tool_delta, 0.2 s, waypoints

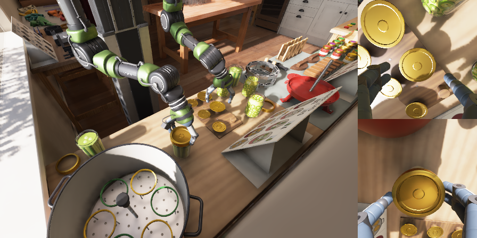R 3 511 390, 0 100 0, -75 -1 66, 83, tips 0 -49 145, 12 51 146, -12 51 146. L 199 563 659, 0 100 0, 98 0 -18, 95, tips 0 57 145, 12 -56 147, -12 -55 147. Base. Camera 641, -1 73 68, 100 2 0

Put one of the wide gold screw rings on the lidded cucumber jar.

R500503507500500549486t500533494i500472497m500471497 L500500500500500500501t500500500i500499500m500500500 B499500500
